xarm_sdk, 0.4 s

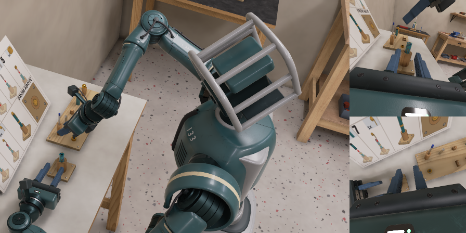R 504 -20 1020, 60 -9 -79, -10 -99 3, 27. L 489 92 952, 1 -100 0, -100 -1 1, 34. Base. Camera 112 881 2048, 6 -73 -68, -95 -24 18
right.set_servo_cartesian([504.4, -19.5, 1020.0, 177.9, -37.4, -4.7])
right.set_gripper_position(206)
left.set_servo_cartesian([489.3, 91.6, 951.8, 69.6, -89.4, 20.8])
left.set_gripper_position(259)
base.move(0.0, 0.0, 0.0)

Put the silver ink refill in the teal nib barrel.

right.set_servo_cartesian([534.5, -65.3, 1021.6, 178.2, -20.4, -2.0])
left.set_servo_cartesian([489.4, 91.2, 951.8, 70.8, -89.4, 19.6])
base.move(-0.1, -0.1, 0.0)
